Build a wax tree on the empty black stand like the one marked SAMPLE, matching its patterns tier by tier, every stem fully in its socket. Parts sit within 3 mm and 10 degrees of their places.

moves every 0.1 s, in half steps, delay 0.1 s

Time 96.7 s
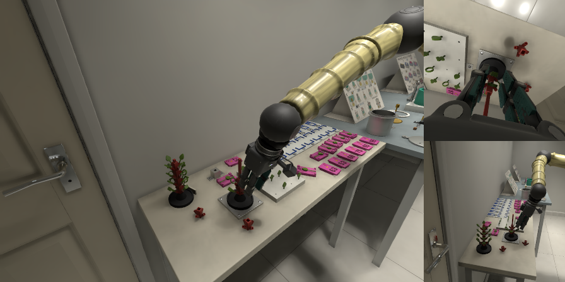C527 R523598369479594526419498442030e634506409

R506480491
R513462483e507480500
R527446493498500497500e527472507
R544438517493500493500e554468518
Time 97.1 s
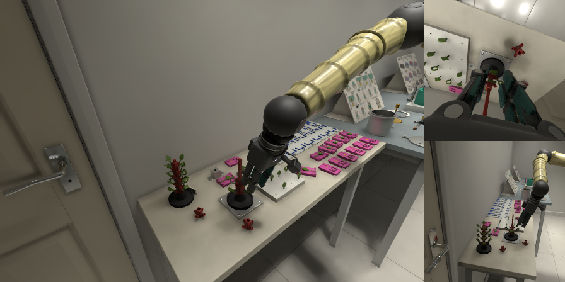C527 R527591367480595525419498442030e637501410

R554446552483500487500e575478525
R557470582473500480500e581508531
R551496602466500473500e570532529
R544516609462502471500e551544523
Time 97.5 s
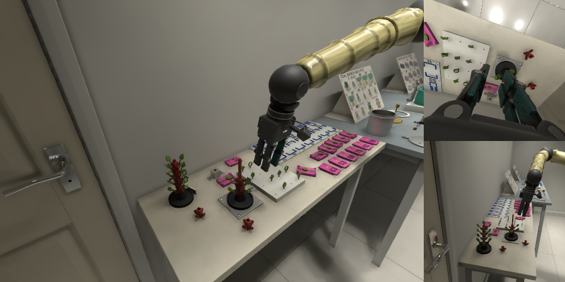C527 R537583380490599511419499442030e650499414

R540530607462502471500e528548515
R537538606462500471500e507558510
R532550595467500474500e493558505
R528564583473500480500e488556501
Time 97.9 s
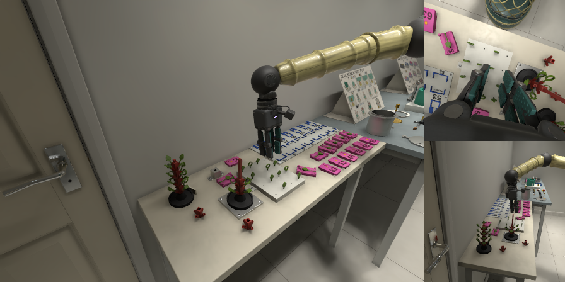C527 R546590403511598482418499442030e657510418

R521566561483500487500e483552500
R511562532495500493500e492538499
R504546509500500497500
R500528500
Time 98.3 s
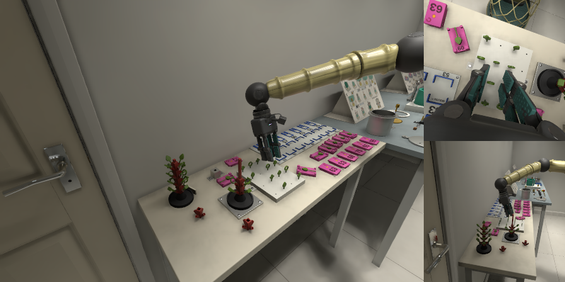C527 R550604414519594471418499443030e655521418

hold
R502504499
hold
hold
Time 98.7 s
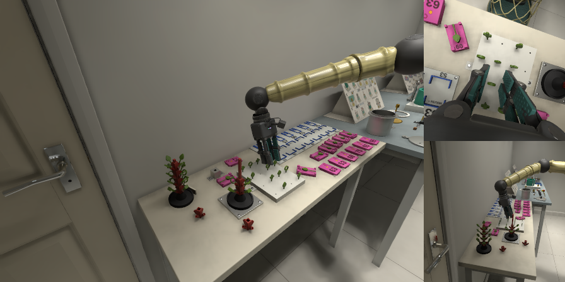C527 R550606414519594472418500443030e654523418

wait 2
R500508500
R500518500
R499524498
R499524498
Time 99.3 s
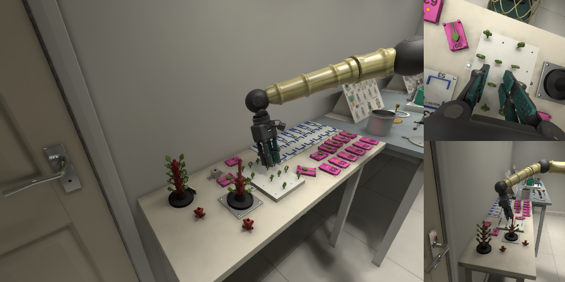C527 R550609414520594472418500443030e653524418

R500518500
R498512501
R498506501
R500502500500500500470
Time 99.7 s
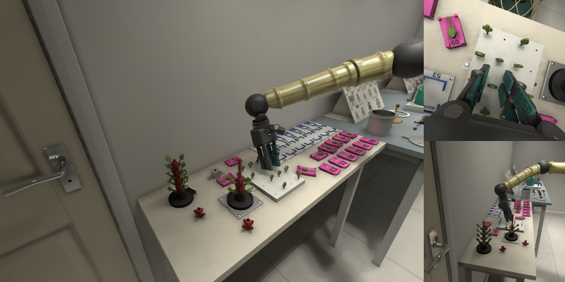C527 R550613414520594472418500443030e653525417

hold
hold
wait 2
R500496500
R500486500e506500501
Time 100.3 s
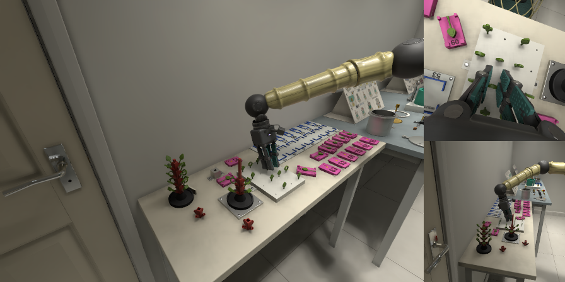C527 R550613415519594472418500443019e653526417

R500464500e510488503
R498442494501502502500e510472503
R487422472504508502500e508458501
R475414444507518503500e502450499
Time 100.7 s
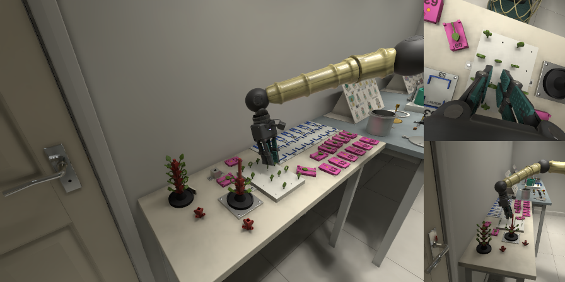C527 R550606414519594472418499443019e654523418

R467430423515538507500e504450499
R459448411523558511500e508442497
R459462411527566510500e491442491
R457468413529566506500e467438482
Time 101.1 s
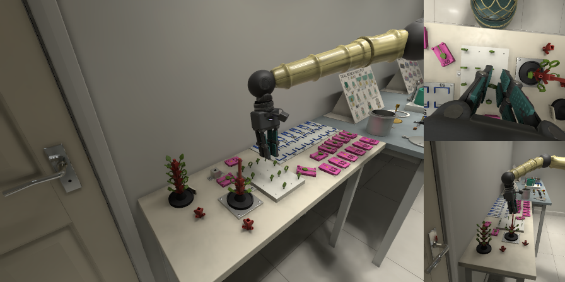C527 R541589397505598482403500474019e654508417

R454470415528566502500e445430471
R451474417530566498500e421430458
R446478421530568493500e396438444
R438484424530570491500e382458435
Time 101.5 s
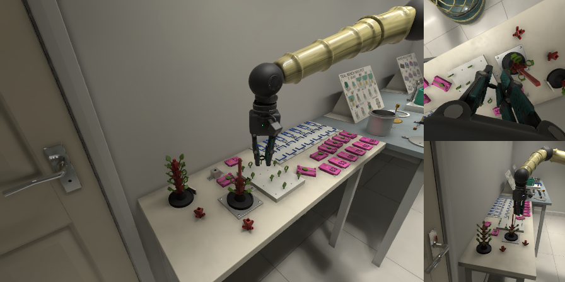C527 R533584381501600501402500518019e644496411

R428492431528568487500e369482424
R423498437526568484500e363492411
R414516459522560482500e362512404
R407536483517548486500e377540411
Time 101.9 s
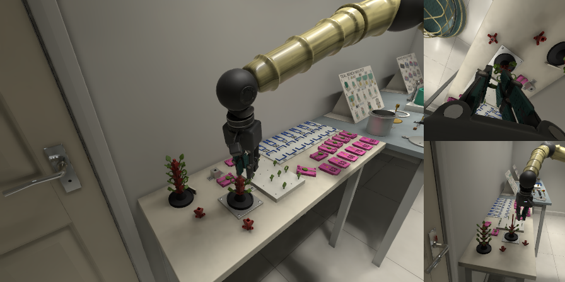C527 R515582364519597518428501570019e608491389

R431550507510530490500e418552441
R471552528505512497500
R498538528
R504520516
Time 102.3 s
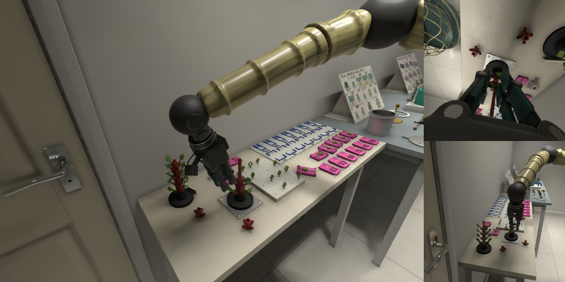C527 R503591366530593520443501582019e597499381

R503508508
hold
R502500503
hold
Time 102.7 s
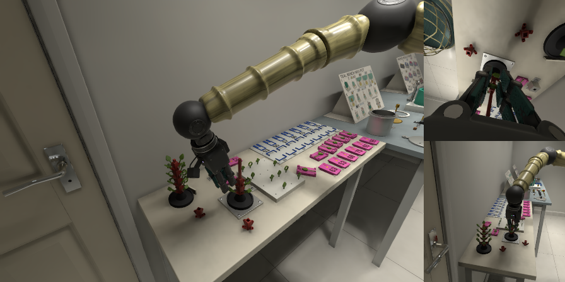C527 R503594368529594520443500582019e597501382

R500498500
hold
hold
hold
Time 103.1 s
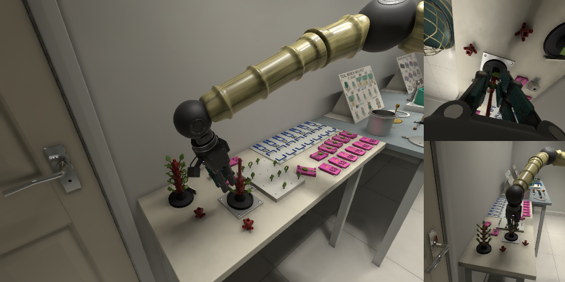C527 R504594368529594520443500582019e597501382

hold
R500500503
R499502506
R500504507498500501500
R500504507
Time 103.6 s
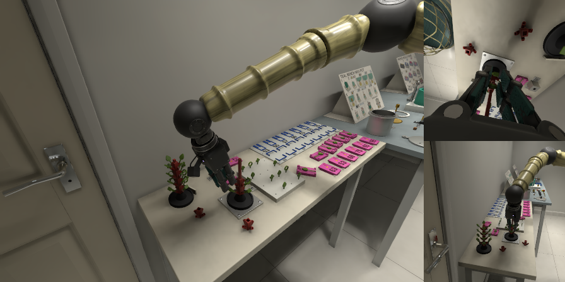C527 R504594369529594520443500582019e597501382

R501504509
R505506507
R505508504
R506510505
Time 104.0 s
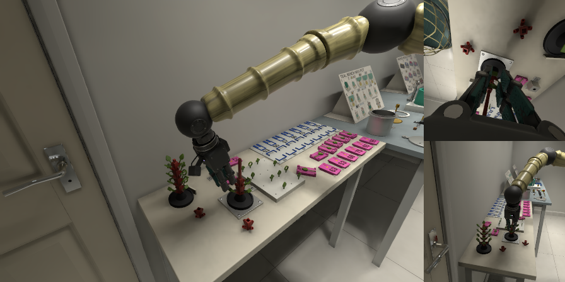C527 R504595371528594519443501582019e598501383

R507510507
R508510504e507512510
R507508503e506510508
R504506502
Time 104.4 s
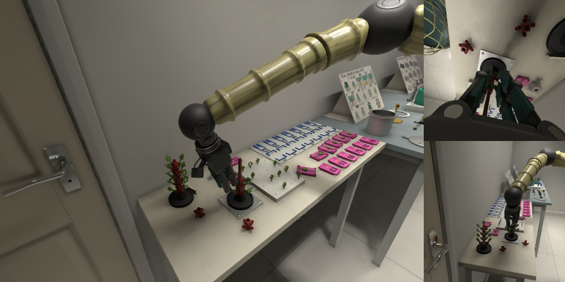C527 R505598372528594519443500582019e599503385

hold
hold
hold
hold
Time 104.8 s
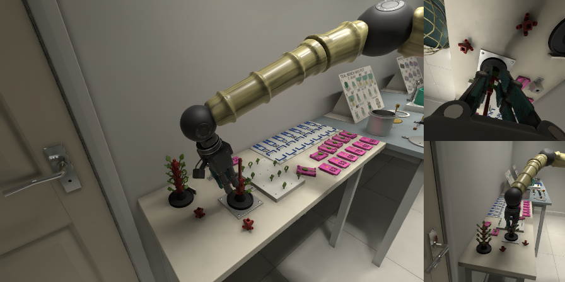C527 R506598372528594519443501582019e600503385

hold
R500500500500500500511
hold
hold
hold
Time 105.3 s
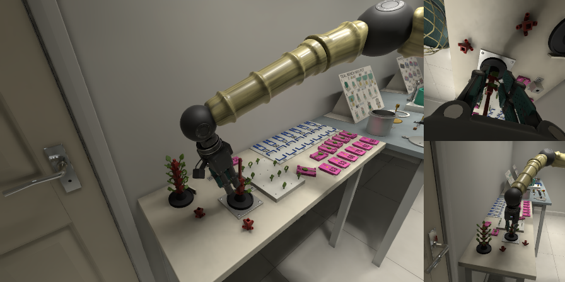C527 R506598372528594519443501582030e600503385

R499496498
R498494497
R493482493
R485464489
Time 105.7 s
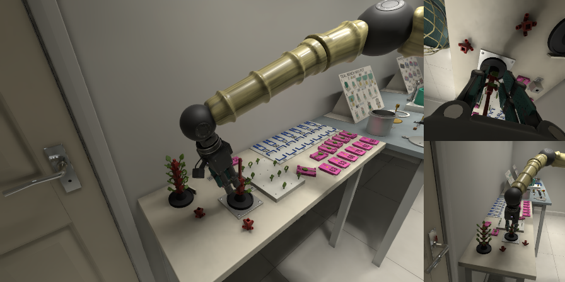C527 R506598372528594519443501582030e599503385

R476446500498506501500e495482489
R470434527496514505500e500486497
R483442562495532513500e525488521
R504462588490558524500e560494553
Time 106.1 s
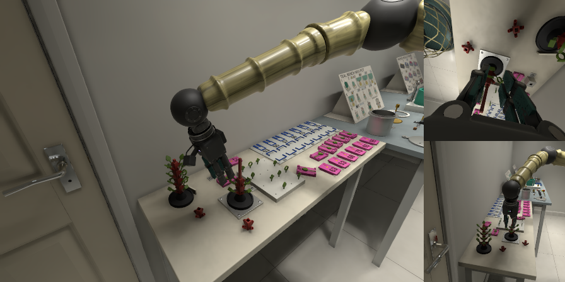C527 R501587373527595517447501585030e598499383

R529486602490578534500e594498580
R546502605494588539500e619496590
R555514594499588540500e625490582
R562524586506586540500e627484571
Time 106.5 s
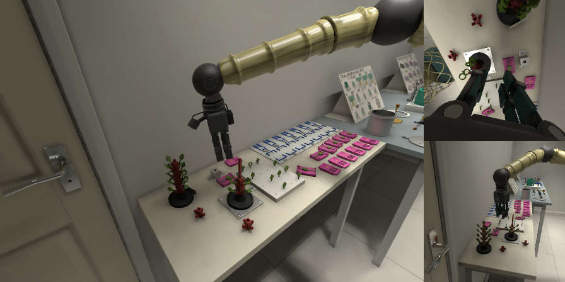C527 R505582394509600501498499600030e616498398

R566528578512584538500e616478555
R566532571516578533500e588458530
R560540563519570526500e543420494
R558548560517560520500e513420481
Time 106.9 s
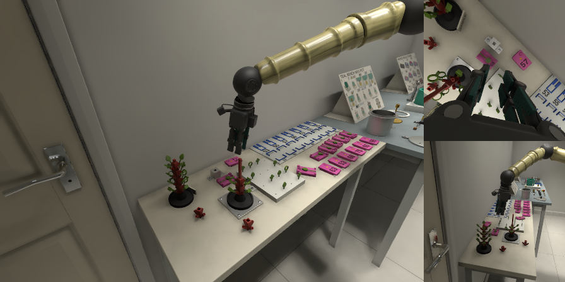C527 R521590413483597515563499578030e642487408

R553556553514544512500
R537560538509524506500
R517558517504508502500
R505538504
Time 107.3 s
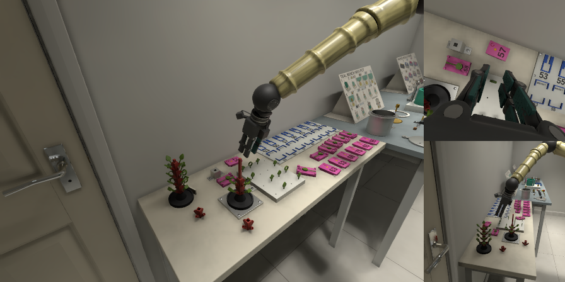C527 R530601423480594528582500558030e642483407

R499516496
R499502498
Re502508503
hold
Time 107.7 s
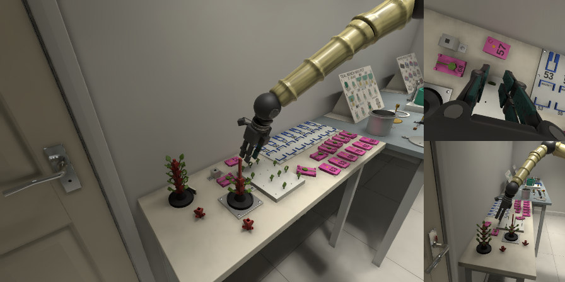C527 R531606423480594528582500557030e641485407

hold
hold
hold
hold
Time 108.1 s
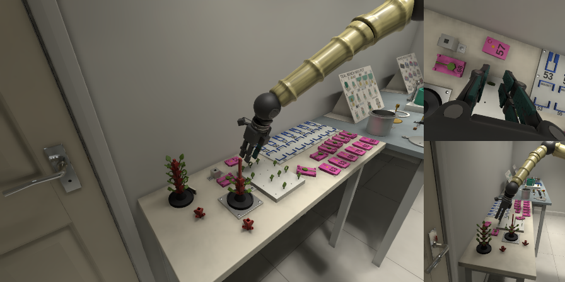C527 R531606423481594528582500557030e641486407

hold
R500508497
R500518497
R500524500500502500500
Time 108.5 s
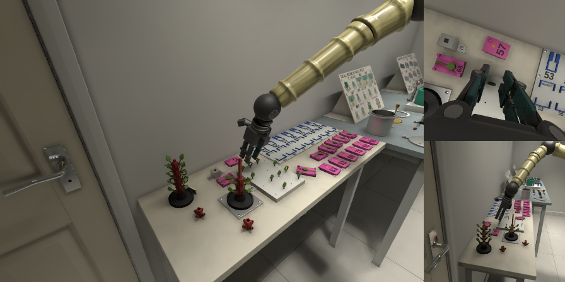C527 R531607423481594528582500557030e641486407

R500524500
R502520499
R502514499
R500506500
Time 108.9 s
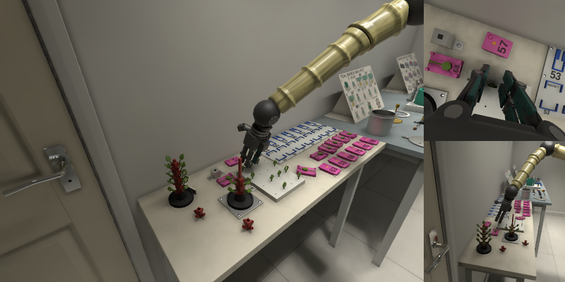C527 R531612423481594528582500557030e639488407

R500502500500500500470
hold
hold
hold
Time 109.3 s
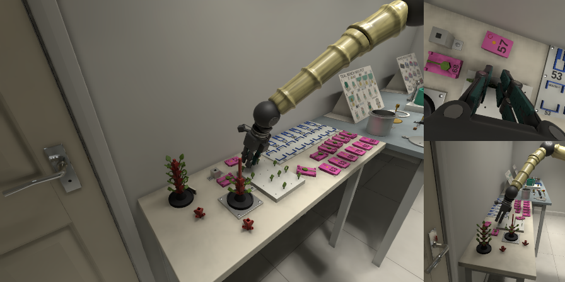C527 R531613423481594528582500557019e639489407

R499498498
R499494498
R499488498
R499468498e514488502
R496446498497500500500e520478500
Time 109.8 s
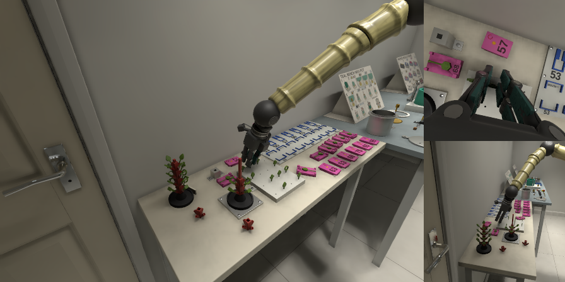C527 R531612423481594529582499557019e639488407

R483424490492500496500e511472495
R464414477485500489500e490482490
R438422461472500478500e454512484
R418438448458500469500e416548476
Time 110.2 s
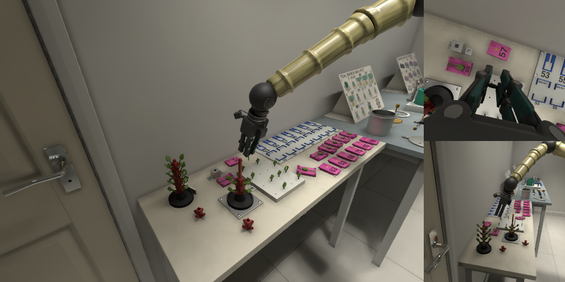C527 R527596421484596523582500557019e640483406

R412458435451500466500e390568463
R415474426451500466500e377578448
R431498414456500470500e388578443
R451520407465500476500e404574448
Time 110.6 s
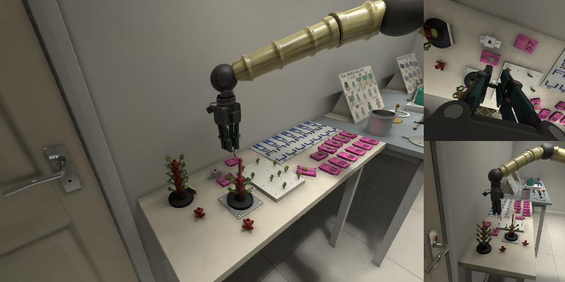C527 R507585406510598485582500557019e613500395

R482536427480500485500
R509540454491500494500
R517528476
R512514489
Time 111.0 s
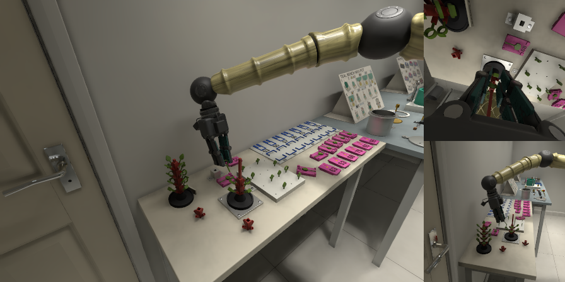C527 R504592393519594473582500557019e607506392

hold
R500502500
hold
R503500500
